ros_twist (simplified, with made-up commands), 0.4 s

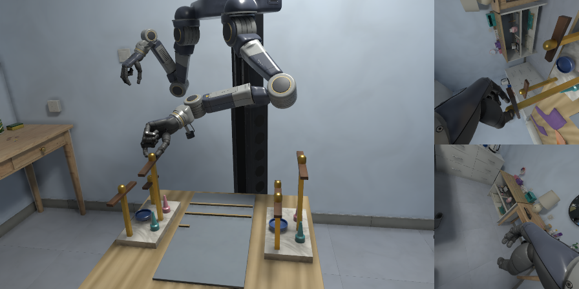R 331 -330 393, 0 0 -100, 100 0 0, 30, tips 15 24 125, 24 70 126, 7 69 125, -10 40 66, -21 39 59. L 503 311 258, 55 71 -44, -79 61 0, 7, tips 15 -32 124, 16 -63 125, 6 -44 74, -10 -40 66, -22 -39 59. Base. Camera 803 1185 605, -49 -80 -34, -84 54 -5

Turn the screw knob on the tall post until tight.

right_twist: {linear: {x: 0.001, y: 0.001, z: 0.000}, angular: {x: 0.00, y: 0.00, z: 0.00}}
right_gripper: {position: 0.030}
right_thumb: {thumb_x: 0.000, thumb_y: 0.000, thumb_z: 0.000}
right_index: {index_x: 0.000, index_y: 0.000, index_z: 0.000}
right_middle: {middle_x: 0.000, middle_y: 0.000, middle_z: 0.000}
right_ring: {ring_x: 0.000, ring_y: 0.000, ring_z: 0.000}
right_little: {little_x: 0.000, little_y: 0.000, little_z: 0.000}
left_twist: {linear: {x: 0.000, y: 0.001, z: 0.000}, angular: {x: 0.00, y: 0.00, z: 0.00}}
left_gripper: {position: 0.017}
left_thumb: {thumb_x: 0.002, thumb_y: 0.002, thumb_z: -0.001}
left_index: {index_x: 0.000, index_y: 0.000, index_z: 0.000}
left_middle: {middle_x: 0.000, middle_y: 0.000, middle_z: 0.000}
left_ring: {ring_x: 0.000, ring_y: 0.000, ring_z: 0.000}
left_little: {little_x: 0.000, little_y: 0.000, little_z: 0.000}
cmd_vel: {linear: {x: 0.000, y: 0.000}, angular: {z: 0.000}}
